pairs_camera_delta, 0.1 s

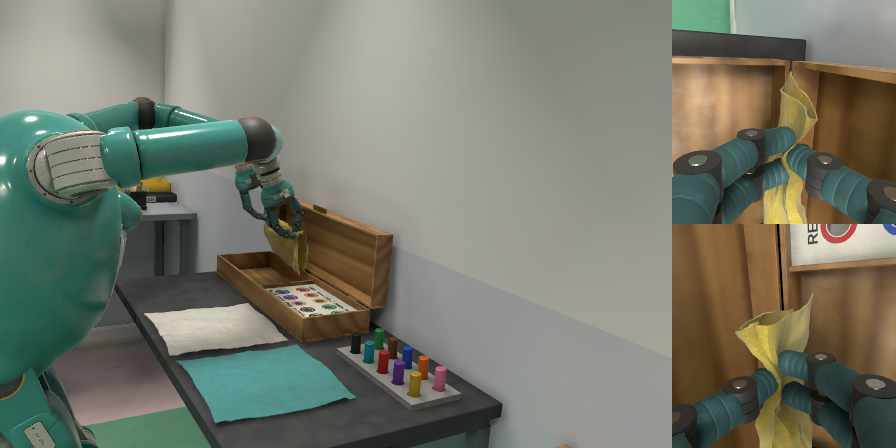R -119 22 1614, 29 88 38, -83 43 -37, 0, tips 0 -12 143, 12 4 145, -12 5 145. L -209 -25 1752, 27 89 36, 84 -41 37, 0, tips 0 10 143, 12 -1 145, -12 -2 145. Base. Camera 508, 6 -98 -19

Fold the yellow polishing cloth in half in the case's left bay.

R: position x=-1 y=+1 z=-1 rotation rx=-1.4 ry=-0.8 rz=+3.2 thumb thumb_x=+0 thumb_y=+18 thumb_z=-9 index index_x=+0 index_y=-15 index_z=-8 middle middle_x=+0 middle_y=-17 middle_z=-8 | L: position x=-2 y=+1 z=-1 rotation rx=-1.8 ry=-0.8 rz=+3.5 thumb thumb_x=+0 thumb_y=-19 thumb_z=-10 index index_x=+0 index_y=+17 index_z=-9 middle middle_x=+0 middle_y=+14 middle_z=-7 | base forward=+0 left=+0 turn_left=+0.0
